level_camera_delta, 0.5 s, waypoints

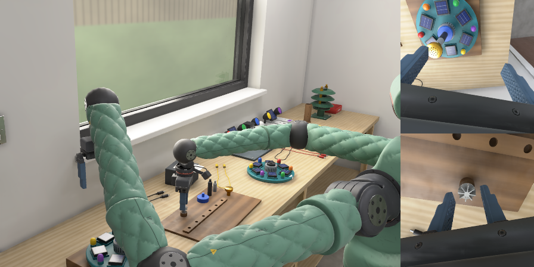R -33 748 1423, 0 100 0, -13 0 -99, 39. L -242 495 1074, 0 100 0, -81 0 -59, 110. Base. Camera 804, 1 31 95, 100 -4 0

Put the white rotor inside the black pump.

R501504499500499500482 L500500500500500500500 B500500500
